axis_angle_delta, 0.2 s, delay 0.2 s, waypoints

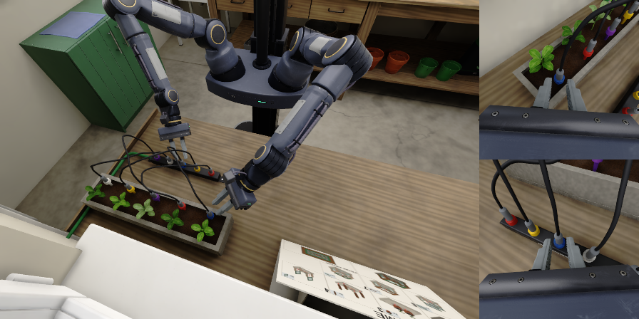R 543 -162 67, 64 37 -68, 50 -86 0, 24. L 710 72 136, 48 -56 -67, -76 -65 0, 24. Base. Camera 913 250 776, -50 -22 -84, -32 94 -6

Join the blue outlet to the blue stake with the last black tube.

right position: -2.5 -1.9 3.0; rotation: -0.44 0.04 0.90 0.7
left position: -5.1 5.7 5.0; rotation: -0.20 0.05 -0.98 0.1
base: 0.0 0.1 0.0
